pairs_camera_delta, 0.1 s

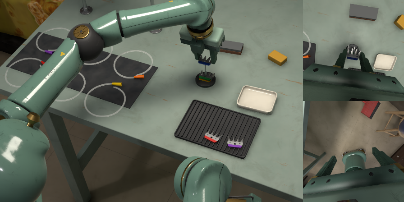R 102 269 945, 10 66 74, 24 71 -66, 110. L 154 -125 1398, 20 51 84, 89 27 -37, 39. Camera 1062, -10 -66 -74

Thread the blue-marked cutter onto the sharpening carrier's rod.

R: position x=+0 y=+0 z=+0 rotation rx=+0.0 ry=+0.0 rz=+0.0 | L: position x=+0 y=+0 z=-1 rotation rx=-0.1 ry=-0.3 rz=-0.2 grip=-6
